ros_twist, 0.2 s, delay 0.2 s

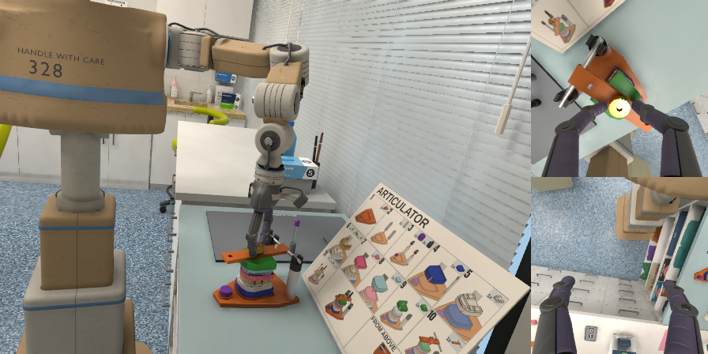R 285 -197 424, 0 0 -100, 0 100 0, 126, tips 0 -74 146, 0 74 147. L 431 383 124, 1 0 -100, 78 -63 1, 35, tips 0 26 146, 0 -25 147. Base. Camera 1106 102 509, -88 36 -30, 33 93 15

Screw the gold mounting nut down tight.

right_twist: {linear: {x: 0.000, y: 0.000, z: 0.000}, angular: {x: 0.00, y: 0.00, z: 0.00}}
right_gripper: {position: 0.126}
right_thumb: {thumb_x: 0.000, thumb_y: 0.000, thumb_z: 0.000}
right_index: {index_x: 0.000, index_y: 0.000, index_z: 0.000}
left_twist: {linear: {x: 0.000, y: -0.003, z: 0.004}, angular: {x: 0.00, y: -0.02, z: 1.99}}
left_gripper: {position: 0.034}
left_thumb: {thumb_x: 0.000, thumb_y: 0.000, thumb_z: 0.000}
left_index: {index_x: 0.000, index_y: 0.000, index_z: 0.000}
cmd_vel: {linear: {x: 0.000, y: 0.000}, angular: {z: 0.00}}
